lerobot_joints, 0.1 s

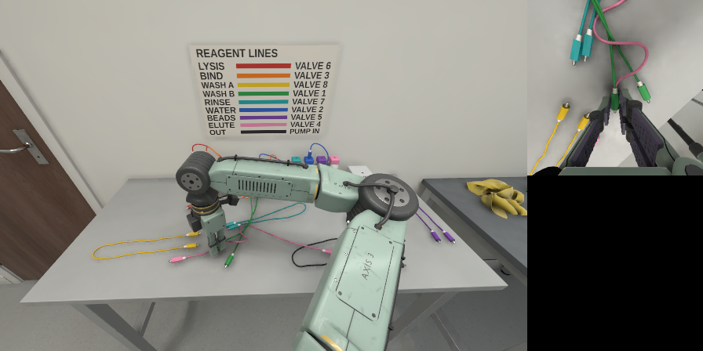R joints 36 99 -79 125 104 -94 -45, 565 177 886, 0 0 -100, -71 -71 1, 13. Torso joints 618. Base. Head 6 36. Camera 243 9 1364, 81 8 -58, 10 -100 0
{"j1.pos": 36.1, "j2.pos": 99.4, "j3.pos": -79.1, "j4.pos": 124.9, "j5.pos": 104.2, "j6.pos": -93.7, "j7.pos": -44.7, "grip.pos": 11, "t1.pos": 618.3, "forward.pos": 0.0, "left.pos": 0.0, "turn_left.pos": 0.0, "pan.pos": 5.7, "tilt.pos": 35.6}

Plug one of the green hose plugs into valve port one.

{"j1.pos": 35.2, "j2.pos": 101.2, "j3.pos": -78.9, "j4.pos": 121.6, "j5.pos": 105.7, "j6.pos": -93.6, "j7.pos": -40.7, "grip.pos": 0, "t1.pos": 617.9, "forward.pos": 0.0, "left.pos": 0.0, "turn_left.pos": 0.0, "pan.pos": 5.7, "tilt.pos": 35.7}
